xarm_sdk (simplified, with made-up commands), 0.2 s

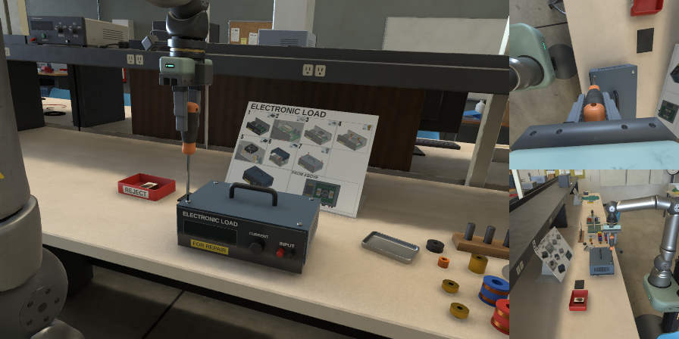R 386 -45 270, 0 0 -100, 100 -6 0, 31. Base. Camera -194 -362 388, 91 28 -30, 31 -95 6
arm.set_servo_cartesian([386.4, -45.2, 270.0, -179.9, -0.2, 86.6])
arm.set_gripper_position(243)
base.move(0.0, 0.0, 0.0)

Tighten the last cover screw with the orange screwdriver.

arm.set_servo_cartesian([387.3, -45.4, 265.0, -179.9, -0.2, 56.6])
arm.set_gripper_position(169)
base.move(-0.1, 0.0, 0.0)
